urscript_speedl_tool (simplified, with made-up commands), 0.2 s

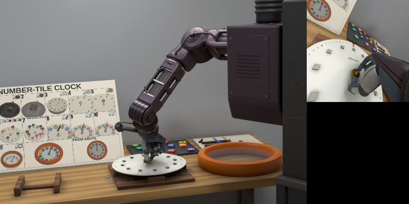R -27 455 1530, 1 100 0, 27 0 96, 12, tips 18 22 90, 15 56 91, 5 38 53, -8 34 48, -18 34 44. Base. Camera 1276, -1 17 99, 100 4 0

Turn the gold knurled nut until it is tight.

speedl(in_tool([0.004, -0.005, 0.002, 0.00, 0.00, -1.91]), a=5)
rq_move(205)
set_thumb([0.000, 0.000, 0.000])
set_index([0.000, 0.000, 0.000])
set_middle([0.000, 0.000, 0.000])
set_ring([0.000, 0.000, 0.000])
set_little([0.000, 0.000, 0.000])
set_base([0.000, 0.000, 0.00])
